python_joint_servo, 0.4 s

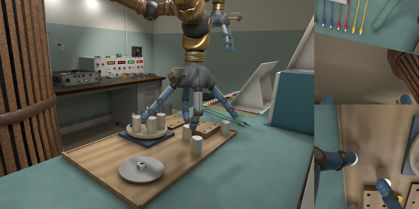R joints 44 84 -121 104 75 -61 -35, 617 -215 113, 0 0 -100, -17 98 0, 54, tips 0 -37 179, 143 0 161, 0 37 179, -146 0 158. L joints 45 72 -74 84 69 -103 145, 777 326 338, 0 0 -100, 37 -93 0, 195, tips 0 110 179, 110 0 179, 0 -110 179, -110 0 179. Torso joints 565. Camera 548 -838 330, -5 96 -26, 100 6 3
right.servo_j([0.770, 1.465, -2.116, 1.809, 1.308, -1.072, -0.608])
right.gripper.move(0.054)
right.move_thumb(0.000, -0.037, 0.179)
right.move_index(0.143, 0.000, 0.161)
right.move_middle(0.000, 0.037, 0.179)
right.move_ring(-0.146, 0.000, 0.158)
left.servo_j([0.788, 1.254, -1.288, 1.458, 1.212, -1.798, 2.533])
left.gripper.move(0.195)
left.move_thumb(0.000, 0.110, 0.179)
left.move_index(0.110, 0.000, 0.179)
left.move_middle(0.000, -0.110, 0.179)
left.move_ring(-0.110, 0.000, 0.179)
torso.move(0.565)

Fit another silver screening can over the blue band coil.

right.servo_j([0.783, 1.430, -2.103, 1.726, 1.315, -1.074, -0.524])
right.move_thumb(0.000, -0.036, 0.179)
right.move_index(0.147, 0.000, 0.156)
